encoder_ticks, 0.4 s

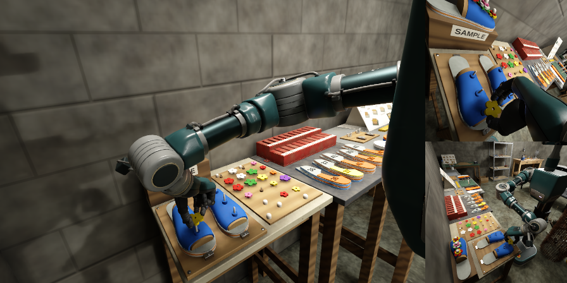R joints 80 -15 -100 83 61 -114 146, 424 190 102, 0 -1 -100, 65 -76 1, 29, tips 15 25 124, 24 69 125, 6 68 125, -10 43 56, -22 41 51. Torso joints 724. Base. Camera 39 289 419, 87 -38 -32, -43 -90 -10
2957,1873,915,2994,2743,750,3714,29,15,25,124,24,69,125,6,68,125,-10,43,56,-22,41,51,724,0,0,2048

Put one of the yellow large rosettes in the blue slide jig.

2937,1870,918,2985,2721,748,3710,14,16,34,122,23,64,124,6,64,123,-10,43,56,-21,41,51,723,0,0,2048
